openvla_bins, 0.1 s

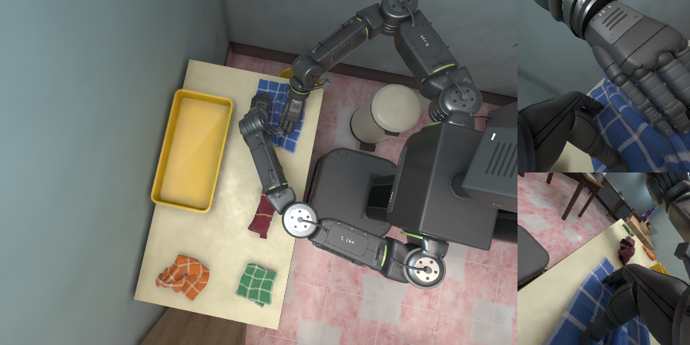R 118 -187 1000, -7 7 99, -21 97 -9, 81, tips 12 -9 104, 18 85 106, 3 88 106, -11 89 102, -24 87 86. L 21 -211 1002, 1 8 100, -21 97 -7, 81, tips 12 9 104, 18 -88 105, 3 -88 106, -11 -89 102, -23 -87 86. Base. Camera 995, 0 -8 -100

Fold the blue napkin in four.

128 128 128 128 128 128 255 128 128 128 128 128 128 128 128 128 128 128 128 128 128 128 128 128 128 128 128 128 255 128 128 128 128 128 128 128 128 128 128 128 128 128 128 128 128 128 128
